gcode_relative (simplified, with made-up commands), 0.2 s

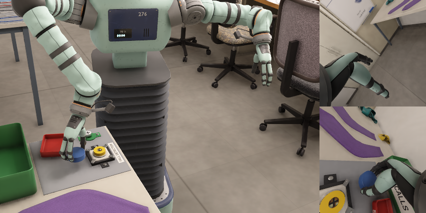R 547 -236 52, -1 0 -100, 79 -62 -1, 46, tips 14 8 105, 19 67 106, 3 67 105. L 382 410 181, 0 0 -100, -100 0 0, 81, tips 13 10 103, 18 -89 104, 3 -89 105. Base. Camera 1423 -189 718, -84 20 -51, 21 98 4

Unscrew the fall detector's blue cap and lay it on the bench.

T1 G91 G1 X4.2 Y-8.7 Z-15.6 A0.5 B-0.1 C-1.1 S31.6
T1 M100 (middle) 1.6 0.2 0.0
